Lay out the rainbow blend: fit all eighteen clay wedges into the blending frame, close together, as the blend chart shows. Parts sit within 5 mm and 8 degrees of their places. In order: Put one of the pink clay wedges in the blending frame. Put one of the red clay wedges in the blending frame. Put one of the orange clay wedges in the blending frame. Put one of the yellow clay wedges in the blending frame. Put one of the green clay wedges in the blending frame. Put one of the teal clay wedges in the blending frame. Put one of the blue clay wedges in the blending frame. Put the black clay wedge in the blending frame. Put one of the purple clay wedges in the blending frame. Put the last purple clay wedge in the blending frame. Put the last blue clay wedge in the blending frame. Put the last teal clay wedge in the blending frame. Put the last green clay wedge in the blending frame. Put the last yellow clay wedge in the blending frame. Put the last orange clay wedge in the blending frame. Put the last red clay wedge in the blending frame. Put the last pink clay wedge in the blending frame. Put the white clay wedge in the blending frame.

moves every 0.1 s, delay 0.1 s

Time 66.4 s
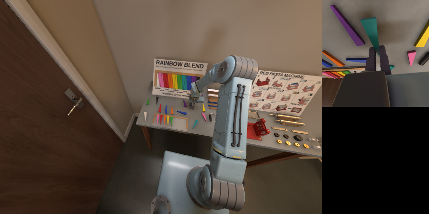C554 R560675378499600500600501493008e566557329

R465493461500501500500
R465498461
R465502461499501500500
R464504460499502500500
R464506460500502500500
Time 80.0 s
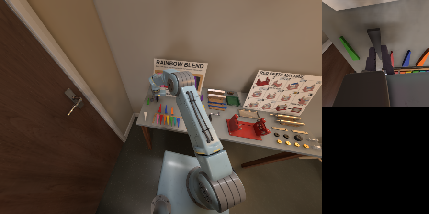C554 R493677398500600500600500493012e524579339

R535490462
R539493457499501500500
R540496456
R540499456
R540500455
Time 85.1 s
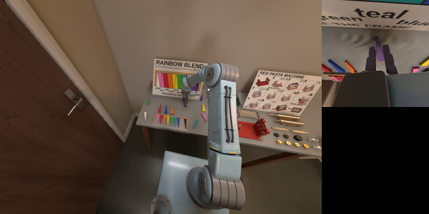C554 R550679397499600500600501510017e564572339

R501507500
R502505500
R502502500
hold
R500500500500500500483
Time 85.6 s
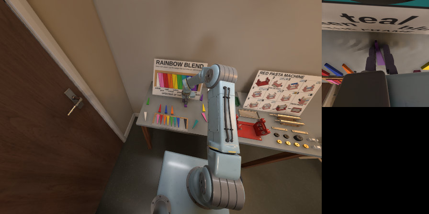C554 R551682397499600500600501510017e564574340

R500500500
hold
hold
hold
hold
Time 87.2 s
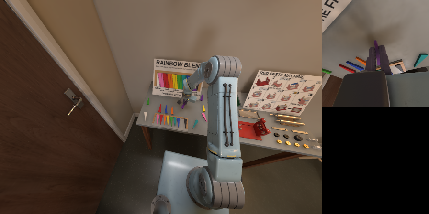C554 R549673384500600500582501443009e555560332

R494498466500555500500
R495499466500554500500
R495501466499554500500
R494502466499554500500
R494503466500553500500
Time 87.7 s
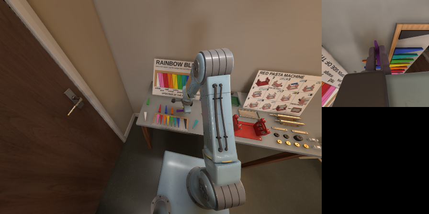C554 R546673365500600500492500400009e541551325

R494504465500554500500
R494505465500554501500e489494492
R494505466500553501500e492495493
R494505467500552500500e493496493
R495504473500543500500e496497495
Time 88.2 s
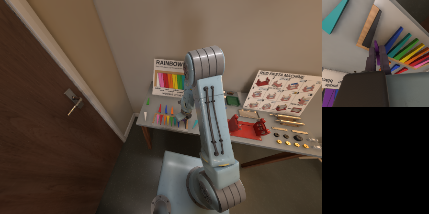C554 R543675346499600500410499456009e532548320

R497503480500531500500e499498497
R498502489500518500500
R498501496500508500500
hold
R500500499
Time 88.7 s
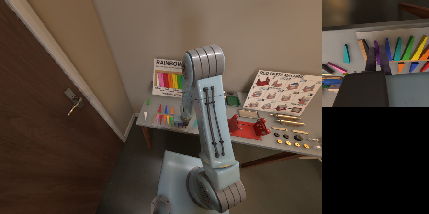C554 R541676337500600500400500506009e531547318

hold
hold
R501504501
R501509502
R501509503
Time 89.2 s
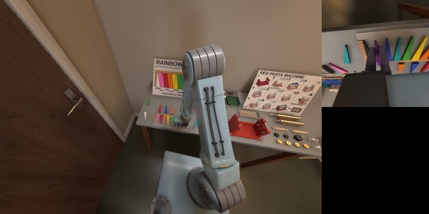C554 R541677337500600500400500506009e532547319

R501507503
R500504502
R501503503500500500510
R501501502500500500504
hold
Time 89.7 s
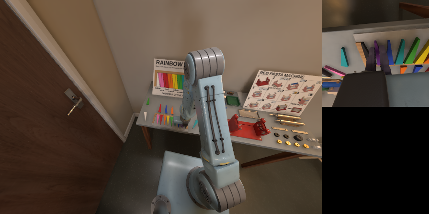C554 R542681338500600500400500506010e534550322

hold
hold
hold
R500492500
R501484501500499500500
R506485505499490500500
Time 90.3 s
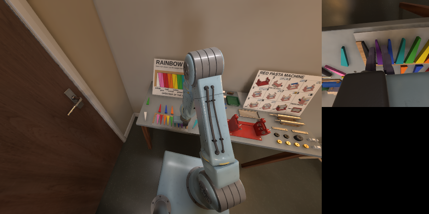C554 R542678338500600499400500506013e531548319

R513490511498479500500
R523492520497465499500
R532493527496454498500
R537495531496448497500
R540497534496447497487
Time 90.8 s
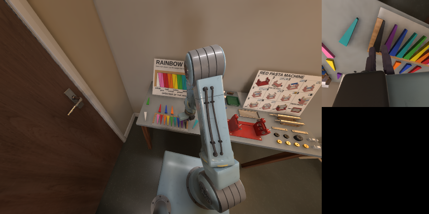C554 R551673347502600496410500457013e534548320

R540498537497447496500
R541501540498448496500
R539502544499448495500
R538503547499448495500
R534504550500448495500
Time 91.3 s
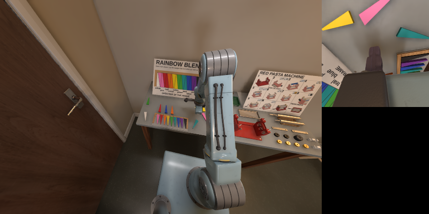C554 R575673370514599500498500400000e552556329

R531505552502448496500
R526506554503447496500
R521505553503449497500
R514504542503459498500e542521505
R509503529503471499500
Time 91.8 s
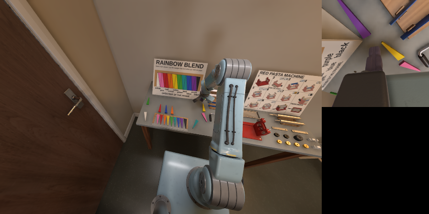C554 R589675396513598515577500436000e571565334

R503502516502484499500
R500501507501493500500
R499500503
hold
hold
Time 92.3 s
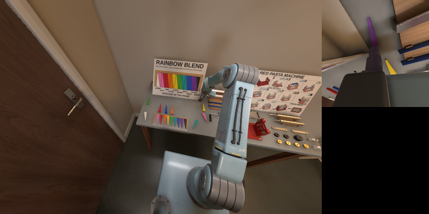C554 R592676405509597521592500461000e580570335

hold
R499505500
R499511500
R499511500
R500508500
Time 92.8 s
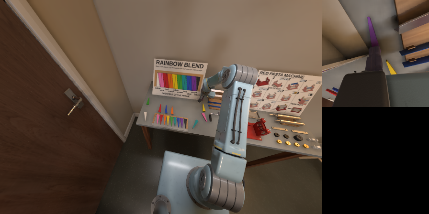C554 R591679405509597522592500461000e580572336

R501504498
R503503496
R505503492
R506503489
R507503488
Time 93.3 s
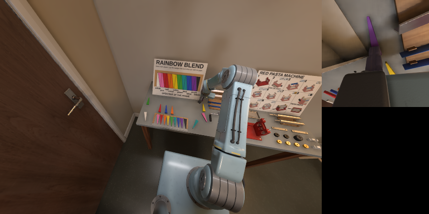C554 R592680403509597522592501461000e581571335

R507502489
R505499493
R502495496499501500523
R496492497495502502500
R490491496489504505500
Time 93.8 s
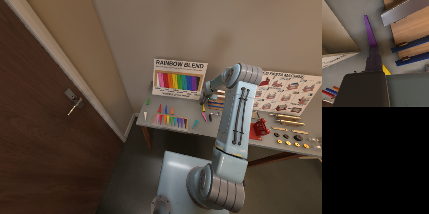C554 R594679399509597521592500460000e582569334

R488495496486505507500
R488498496487504506500
R491500497492502504500
R495500499496501502500
hold
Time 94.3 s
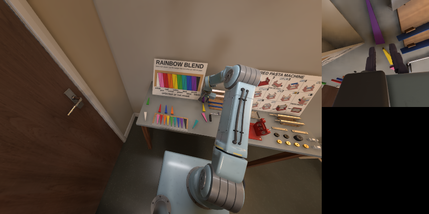C554 R589677397500600501589500454029e582572335

hold
hold
R501505500500499500500
R502509500500498500500
R502511500500498500500
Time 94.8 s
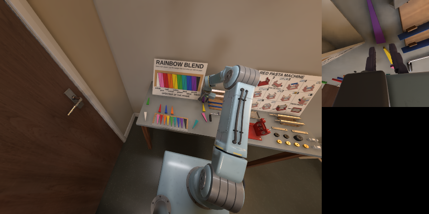C554 R589677397500600500589500454029e583573336

R501510500
R501508500
R502504499
hold
hold
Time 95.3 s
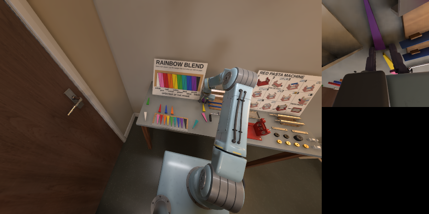C554 R590682397500600500590500456029e584576337

R500500500500500500471
hold
hold
hold
hold
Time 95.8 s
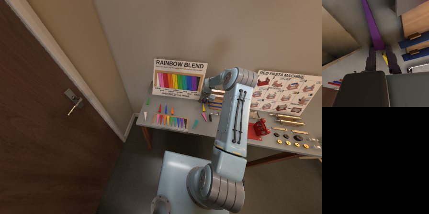C554 R590682396500600500590500456021e584576337

hold
hold
hold
R500492500
R499485499
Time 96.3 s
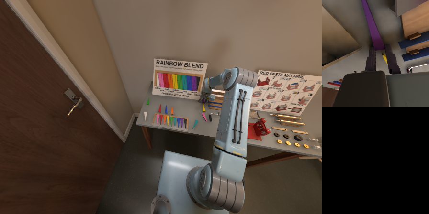C554 R590682396500600500590500456020e584576337

R494484491500499500500
R487488481500498500500
R478489469500496500500
R471490458500495500500
R467492453500495500500
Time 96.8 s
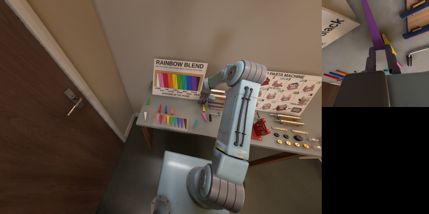C554 R582674386500600500591500460020e581566332

R468495453500495500500
R468498454499494501500
R468499454499494501500
R467501453500494500500
R467502453500495500500
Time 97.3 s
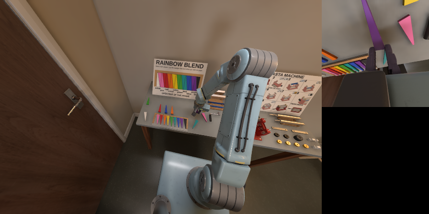C554 R563673358499600500596501470020e568549322

R467504454499495500500
R467505454499494500500
R468505454500494500500
R469505455500495500500
R475504464500496500500
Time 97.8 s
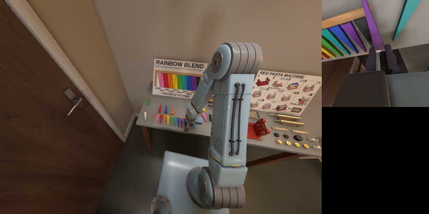C554 R547675335500600500598500479020e553544319

R482503474500497500500
R490502485
R496501494499499500500
hold
R500500500
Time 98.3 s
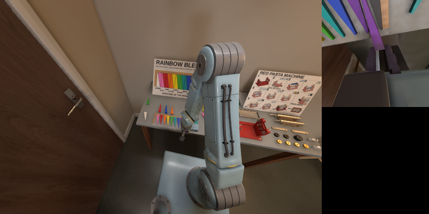C554 R540676324500600499599500483020e542544318

hold
hold
R500504502
R500509503
R501510505
R501508507
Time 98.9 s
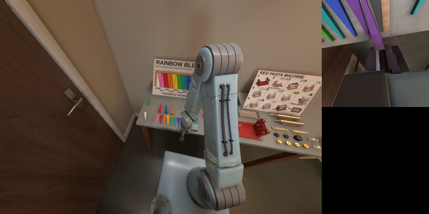C554 R540678325500600499599500483020e541546320

R500504511
R500502514
R500500511
R500500505
R499500500
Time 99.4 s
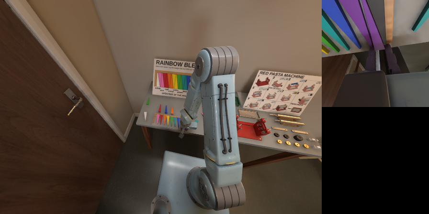C554 R541680331500600499599500483020e543548322

R499500498
R500500498
R500500499500500500510
R500500499500500500506
hold
